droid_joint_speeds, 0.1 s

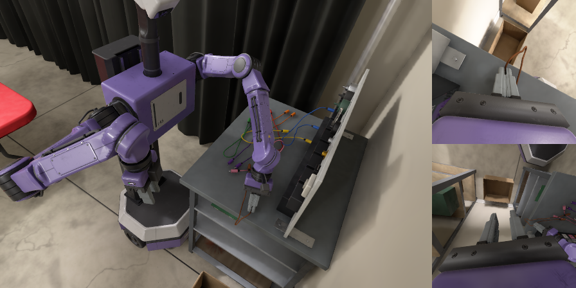R joints 136 84 82 117 -11 -145 73, 383 -358 1073, 14 6 -99, -39 92 0, 27. L joints 119 -5 38 72 -8 -41 154, 584 -83 837, 15 -42 -90, -94 -34 1, 2. Torso joints 646. Base. Camera 700 -607 1674, -34 61 -72, 82 56 8

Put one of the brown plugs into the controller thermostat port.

[0.00, -0.01, 0.00, -0.01, -0.01, 0.01, 0.00, 0.71, -0.03, 0.04, 0.02, 0.05, -0.02, 0.13, -0.07, 1.00, 0.000, 0.000, 0.000, 0.00]
